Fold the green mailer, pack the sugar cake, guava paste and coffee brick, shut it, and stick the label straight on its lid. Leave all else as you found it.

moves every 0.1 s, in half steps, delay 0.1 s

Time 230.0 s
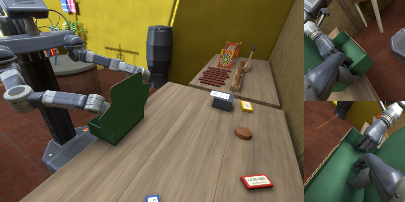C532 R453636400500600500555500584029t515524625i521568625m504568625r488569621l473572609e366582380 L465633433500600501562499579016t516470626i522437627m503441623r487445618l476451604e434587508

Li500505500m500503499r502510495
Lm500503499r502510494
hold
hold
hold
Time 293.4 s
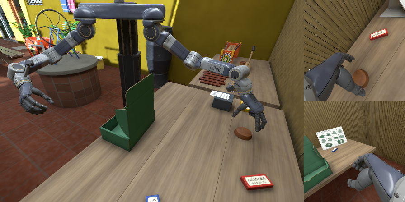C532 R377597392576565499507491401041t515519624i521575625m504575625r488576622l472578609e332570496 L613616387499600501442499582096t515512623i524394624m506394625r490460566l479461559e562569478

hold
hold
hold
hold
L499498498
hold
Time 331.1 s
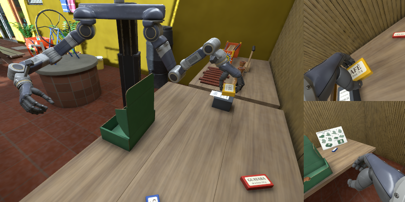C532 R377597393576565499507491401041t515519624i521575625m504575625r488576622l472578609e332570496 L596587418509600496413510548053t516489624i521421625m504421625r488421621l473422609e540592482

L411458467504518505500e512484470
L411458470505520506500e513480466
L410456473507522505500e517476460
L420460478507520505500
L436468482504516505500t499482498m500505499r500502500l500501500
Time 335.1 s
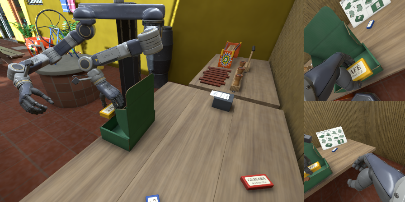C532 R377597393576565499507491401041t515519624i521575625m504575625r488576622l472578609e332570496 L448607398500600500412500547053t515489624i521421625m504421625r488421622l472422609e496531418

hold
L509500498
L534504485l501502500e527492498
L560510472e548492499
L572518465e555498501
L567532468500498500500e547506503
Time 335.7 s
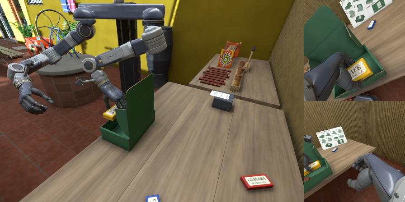C532 R377597393576565499507491401041t515519624i521575625m504575625r488576622l472578609e332570496 L455609395500600500412500547053t515489624i521421625m504421625r488421622l472422609e502530418

L543552483
L518566493500500500500
L504572499
L501568502e481538502
L501554502
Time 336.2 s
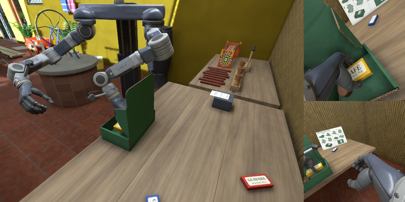C532 R377597393576565499507491401041t515519624i521575625m504575625r488576622l472578609e332570496 L465624390500600500411500546053t515489624i521421625m504421625r488421622l472422609e508538418

L501540502
L501528502
L501516502
hold
hold
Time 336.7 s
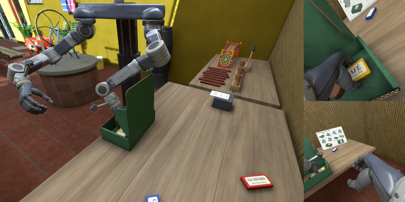C532 R377597393576565499507491401041t515519624i521575625m504575625r488576622l472578609e332569496 L465635390500600500411500546053t515489624i521421625m504421625r488421622l472422609e505544419

L501500502t500483498i500508499r500502500
Lt500492500i500504500m500502500r500501500l500501500
Lt500501500i500499500m500499500r500499500l500499500
Lt500502500i500498500m500498500r500498500l500498500
Lt500502500i500497500m500497500r500497500l500497500
Lt500503500i500496500m500496500r500496500l500496500
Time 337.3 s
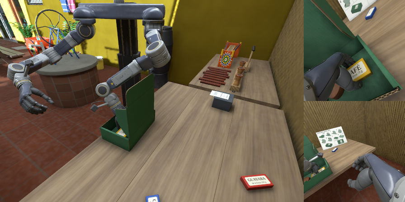C532 R377597393576565499507491401041t515519624i521575625m504575625r488576622l472578609e332569496 L465635390500600500411500546057t515491624i521419625m504419626r488420622l472421609e505544419

Lt500507500i500492500m500492500r500491500l500488499
Lt500505500m500493500
hold
Ll500499500
Lt500499500
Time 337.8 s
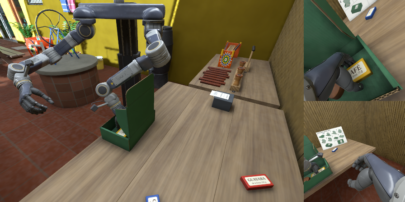C532 R377597393576565499507491401041t515519624i521575625m504575625r488576622l472578609e332569496 L465635390500600500411500546072t515497625i521411625m504410626r488410622l472408608e505544419

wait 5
Le496490498
Le482468494
Le464448491
Le459444495
Le458448499
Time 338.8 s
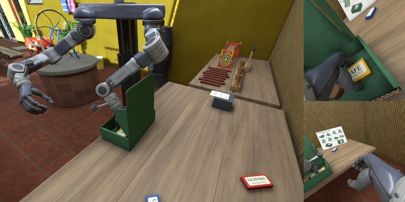C532 R377597393576565499507491401041t515519624i521575625m504575625r488576622l472578609e332570496 L465635390500600500411500546071t515496625i521411625m504410626r488410622l472408608e501538418

Le453452500
Le450458505
Le452460508
Le467474507
hold
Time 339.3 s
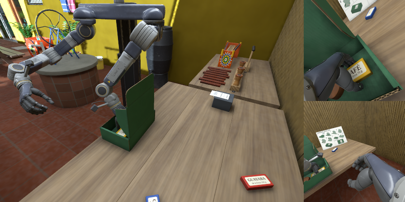C532 R377597393576565499507491401041t515519624i521575625m504575625r488576622l472578609e332570496 L465635390500600500411500546071t515496625i521411625m504410626r488410622l472408608e488525419

hold
hold
hold
L501470502t500502500i500498500m500498500r500498500l500499500e522488498
L503438503e546476496
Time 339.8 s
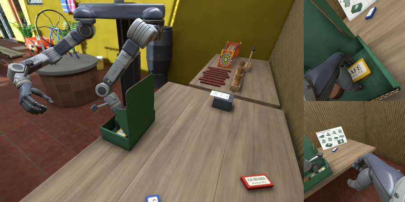C532 R377597393576565499507491401041t515519624i521575625m504575625r488576622l472578609e332569496 L465635390500600500411500546071t515496625i521411625m504410626r488410622l472408608e486524419

L503414503l500499500e561474496
L497404505e561476499
L474414516e538494500
L446432526e502508499
L423452526500502500500e462506500
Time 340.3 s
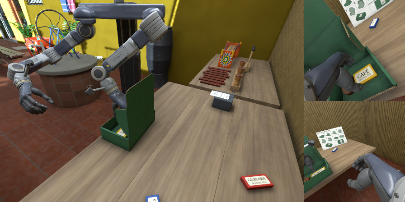C532 R377597393576565499507491401041t515519624i521575625m504575625r488576622l472578609e332570496 L462613391500600500411500546074t515498625i521409625m504408626r488408622l472407608e500518419

L412464515500506500500e436502504
L421462479500510500500e443500506
L439456441500514500500e457496507
L457450422500516500500e468490508
L473446416500516500500e478486508
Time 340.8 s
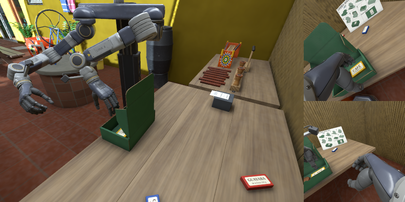C532 R377597393576565499507491401041t515519624i521575625m504575625r488576622l472578609e332570496 L442601388500600500415500553074t515498625i521409625m504408626r488408622l472407608e487518420

L494442417498514501500e493486504
L515442418498514501500e507482502
L542450422498512501500
L563458428498512501500
L579466435498512501500
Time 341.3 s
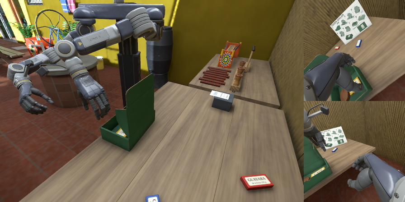C532 R377597393576565499507491401041t515519624i521575625m504575625r488576622l472578609e332570496 L442586365500600500423500564074t515498625i521409625m504408626r488408622l472407608e486514421

L588474443500510500500e561484499
L591478446500510500500e558484502
L591480446498510501500e557490503
L589480448498510501500e552494504
L590478449500510500500
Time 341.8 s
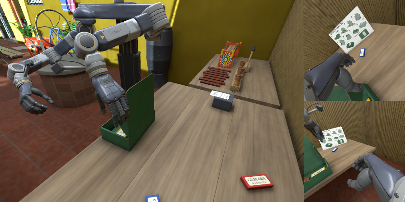C532 R377597393576565499507491401041t515519624i521575625m504575625r488576622l472578609e332570496 L468578346500600501431500572074t515498625i521409625m504408626r488408622l472407608e506510421

L595484455499512498500
L601496469497514500500
L602508489498514501500e575494519
L603520509500514500500e580490528
L600528524500514500500e585494534
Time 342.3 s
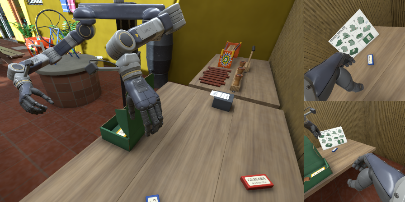C532 R377597392576565499507491401041t515519624i521575625m504575625r488576622l472578609e332570496 L492577337500600500439500580074t515498625i521409625m504408626r488408622l472407608e520510423

L596534532500514500500e584500540
L594536536500514500500e580504543
L594536536500516500500e582516549
L594536536500516500500e581530552
L594536536498514501500e573528554
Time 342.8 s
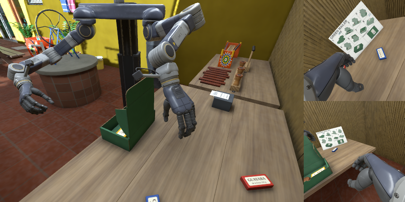C532 R377597393576565499507491401041t515519624i521575625m504575625r488576622l472578609e332570496 L519586346501600500452500588074t515498625i521409625m504408626r488408622l472407608e543510435

L594536536498514501500e561520556
L594536536500514500500e553526552
L594536536500514500500e547528552
L593536535500516500500e542530551
L596536535500514500500e537532552
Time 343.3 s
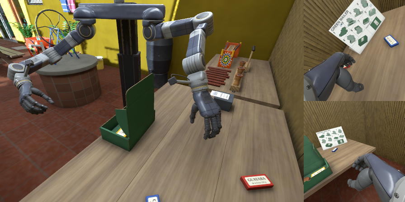C532 R377597393576565499507491401041t515519624i521575625m504575625r488576622l472578609e332570496 L546596355500600500465500594074t515498625i521409625m504408626r488408622l472407608e560517450

L594536536500514500500
L594536536500516500500
L593536535500516500500
L594536536500514500500
L593536535500514500500e508560532
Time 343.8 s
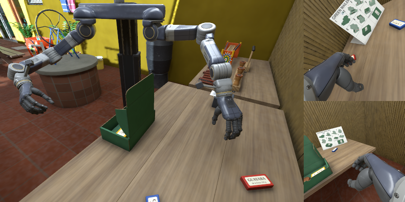C532 R377597393576565499507491401041t515519624i521575625m504575625r488576622l472578609e332570496 L572607365500600500479500598074t515498625i521409625m504408626r488408622l472407608e569531465

L586532533499514498500e502552519
L574526530500514497500
L542516520
hold
hold
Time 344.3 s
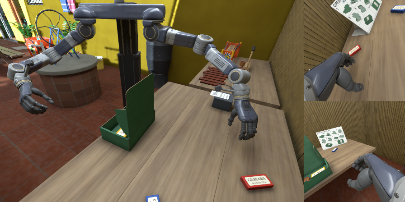C532 R377597392576565499507491401041t515519624i521575625m504575625r488576622l472578609e332570496 L593615373500600500490500599074t515498625i521409625m504408626r488408622l472407608e570544470

hold
hold
hold
L500498500
hold
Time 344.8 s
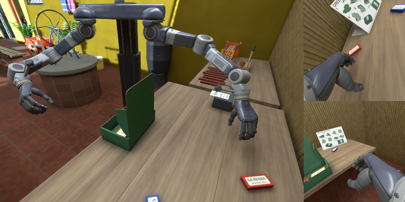C532 R377597393576565499507491401041t515519624i521575625m504575625r488576622l472578609e332570496 L593615372500600500490500599074t515498625i521409625m504408626r488408622l472407608e570544470

hold
hold
B503500500
L500498503 B511502499
B523504498
B534506498
